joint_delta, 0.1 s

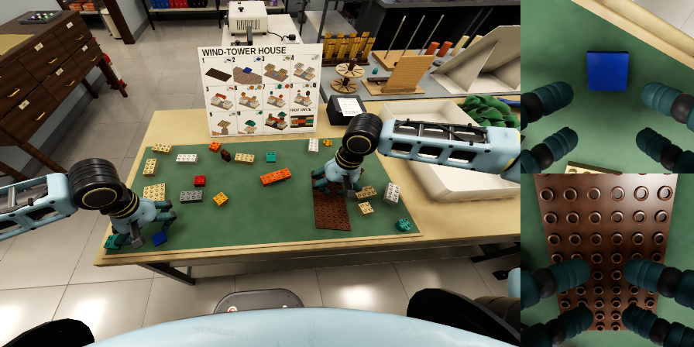R joints 97 62 -111 118 85 -75 -25, 410 -237 39, 0 0 -100, 15 99 0, 19, tips 19 -18 109, 19 18 109, -19 18 109, -19 -18 109. L joints 82 80 -99 137 76 -80 -4, 324 262 37, 0 0 -100, -46 89 0, 40, tips 19 28 113, 19 -28 113, -19 -28 113, -19 28 113. Torso joints 645. Base. Head -4 54. Camera 126 -5 536, 59 -4 -81, -7 -100 0

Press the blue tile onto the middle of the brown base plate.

R479491491487482521502501t500500500i500500500m500500500r500500500 L500500500500500500500501t500500500i500500500m500500500r500500500 B500500500
